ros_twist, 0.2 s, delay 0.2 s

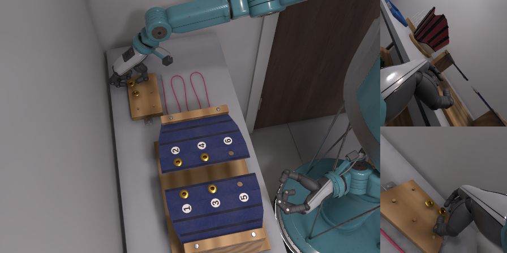R 653 -396 783, 0 0 -100, 100 3 0, 17, tips 17 25 106, 17 70 107, 6 44 74. L 373 37 822, 83 -54 10, -55 -84 0, 15, tips 18 -26 107, 17 -68 107, 6 -43 75. Base. Camera 636 326 1674, -11 -51 -85, -97 25 -3

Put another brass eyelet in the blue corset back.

right_twist: {linear: {x: 0.000, y: 0.000, z: 0.000}, angular: {x: 0.00, y: 0.00, z: 0.00}}
right_gripper: {position: 0.009}
right_thumb: {thumb_x: 0.000, thumb_y: 0.000, thumb_z: 0.000}
right_index: {index_x: 0.001, index_y: -0.009, index_z: 0.000}
right_middle: {middle_x: 0.000, middle_y: 0.000, middle_z: 0.000}
left_twist: {linear: {x: 0.000, y: 0.000, z: 0.000}, angular: {x: 0.00, y: 0.00, z: 0.00}}
left_gripper: {position: 0.015}
left_thumb: {thumb_x: 0.000, thumb_y: 0.000, thumb_z: 0.000}
left_index: {index_x: 0.000, index_y: 0.000, index_z: 0.000}
left_middle: {middle_x: 0.000, middle_y: 0.000, middle_z: 0.000}
cmd_vel: {linear: {x: 0.000, y: 0.000}, angular: {z: 0.00}}
